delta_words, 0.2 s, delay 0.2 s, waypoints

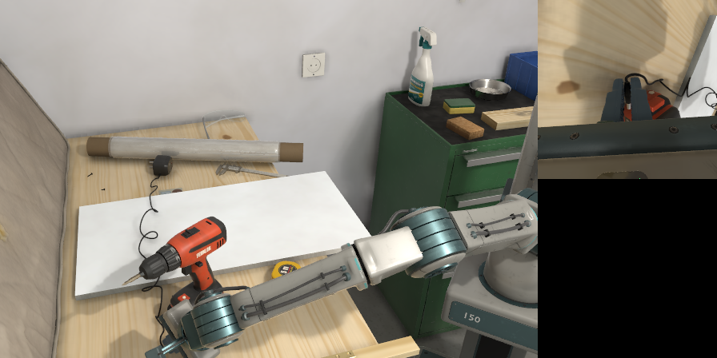R -185 793 700, -47 76 46, -55 -66 52, 8. Camera 830, 0 52 85, 100 0 0

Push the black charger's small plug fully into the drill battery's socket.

R left 35 down 15 away 40 tipnear 4 ccw 3 close 8
